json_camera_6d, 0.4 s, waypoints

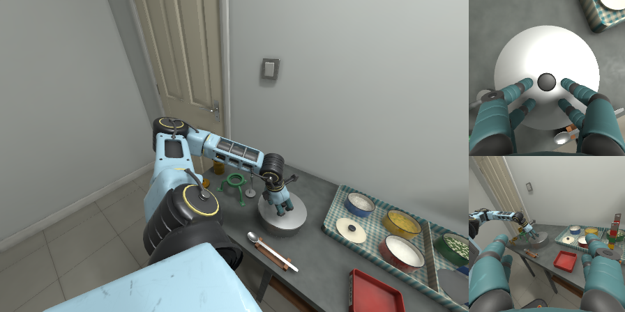R 362 289 31, -6 -47 88, 97 20 17, 112, tips 19 -66 131, 19 66 131, -19 66 131, -19 -66 131. L 170 189 602, 27 70 66, 40 54 -74, 40, tips 19 28 131, 19 -28 131, -19 -26 131, -19 26 131. Base. Head 66 36. Camera 1400, 0 -81 -59
{"right": {"position": [0.362, 0.289, 0.031], "rotation": [0.253, -0.862, -0.438, 0.966, 0.198, 0.168], "gripper": 0.112, "thumb": [0.019, -0.066, 0.131], "index": [0.019, 0.066, 0.131], "middle": [-0.019, 0.066, 0.131], "ring": [-0.019, -0.066, 0.131]}, "left": {"position": [0.170, 0.189, 0.602], "rotation": [0.872, -0.470, 0.133, 0.405, 0.542, -0.736], "gripper": 0.040, "thumb": [0.019, 0.028, 0.131], "index": [0.019, -0.028, 0.131], "middle": [-0.019, -0.026, 0.131], "ring": [-0.019, 0.026, 0.131]}, "base": [0.000, 0.000, 0.000], "head": [1.157, 0.632]}

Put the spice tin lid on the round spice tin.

{"right": {"position": [0.362, 0.289, 0.032], "rotation": [0.252, -0.863, -0.438, 0.966, 0.198, 0.167], "gripper": 0.112, "thumb": [0.019, -0.066, 0.131], "index": [0.019, 0.066, 0.131], "middle": [-0.019, 0.066, 0.131], "ring": [-0.019, -0.066, 0.131]}, "left": {"position": [0.166, 0.164, 0.587], "rotation": [0.870, -0.477, 0.126, 0.405, 0.545, -0.734], "gripper": 0.043, "thumb": [0.019, 0.031, 0.131], "index": [0.019, -0.031, 0.131], "middle": [-0.019, -0.031, 0.131], "ring": [-0.019, 0.031, 0.131]}, "base": [0.000, 0.000, 0.000], "head": [1.156, 0.632]}
